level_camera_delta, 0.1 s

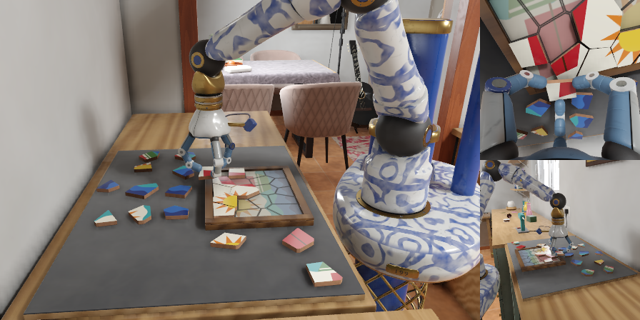R -67 360 826, 0 100 -2, -66 -1 -75, 43, tips 0 -30 132, 25 15 133, -25 14 133. Base. Camera 407, 0 37 93, 100 0 0

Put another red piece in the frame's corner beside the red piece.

R521503527502485499485t500505498i494496497m507495496
